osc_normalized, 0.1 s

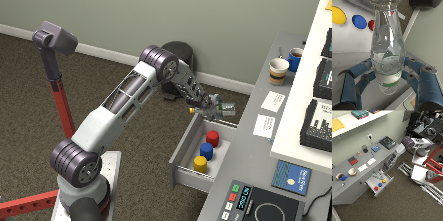R 790 590 398, 40 52 -76, -2 83 56, 53, tips 18 -34 146, 18 36 146, -18 36 146, -18 -33 146. Camera 629 -791 1724, -4 72 -69, 100 3 -3

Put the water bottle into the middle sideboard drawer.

[0.019, -0.003, -0.063, -0.107, -0.065, 0.129, 0.39, 0.000, 0.000, 0.000, 0.000, 0.000, 0.000, 0.000, 0.000, 0.000, 0.000, 0.000, 0.000]
